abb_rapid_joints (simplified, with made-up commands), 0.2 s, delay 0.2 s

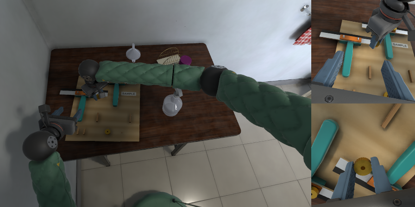R joints 49 19 -72 75 -128 82 -143, 803 -21 86, 0 0 -100, -25 97 0, 26. L joints -1 7 -8 115 -148 62 -28, 707 117 222, 66 -49 -57, -60 -80 0, 63. Torso joints 927. Base. Camera 307 61 906, 34 -34 -88, -53 -84 12
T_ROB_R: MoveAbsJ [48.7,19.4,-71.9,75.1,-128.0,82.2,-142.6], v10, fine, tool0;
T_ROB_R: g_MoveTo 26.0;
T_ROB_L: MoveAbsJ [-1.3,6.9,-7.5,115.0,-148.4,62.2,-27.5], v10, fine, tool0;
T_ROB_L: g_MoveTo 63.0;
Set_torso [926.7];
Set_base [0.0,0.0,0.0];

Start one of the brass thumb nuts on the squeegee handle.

T_ROB_R: MoveAbsJ [54.7,10.0,-73.2,57.1,-124.7,78.9,-160.4], v400, fine, tool0;
T_ROB_R: g_MoveTo 0.2;
T_ROB_L: MoveAbsJ [0.9,4.6,-8.7,102.8,-150.1,52.8,-30.5], v300, fine, tool0;
T_ROB_L: g_MoveTo 60.0;
Set_base [0.0,-0.1,0.0];
